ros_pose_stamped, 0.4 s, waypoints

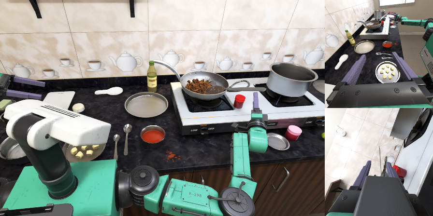R 415 -709 226, 90 -37 22, 10 -31 -95, 46. L 424 171 318, 19 -90 -39, -98 -20 -1, 80. Camera -240 -209 710, 79 -10 -61, -11 -99 2
right_pose: {position: {x: 0.4146, y: -0.7094, z: 0.2259}, orientation: {x: -0.410, y: 0.473, z: -0.697, w: 0.350}}
right_gripper: {position: 0.0465}
left_pose: {position: {x: 0.4238, y: 0.1709, z: 0.3181}, orientation: {x: 0.644, y: -0.531, z: 0.430, w: 0.344}}
left_gripper: {position: 0.0800}

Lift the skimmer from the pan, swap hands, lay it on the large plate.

right_pose: {position: {x: 0.4162, y: -0.7282, z: 0.2231}, orientation: {x: -0.398, y: 0.393, z: -0.769, w: 0.309}}
left_pose: {position: {x: 0.4239, y: 0.1713, z: 0.3187}, orientation: {x: 0.644, y: -0.530, z: 0.431, w: 0.344}}
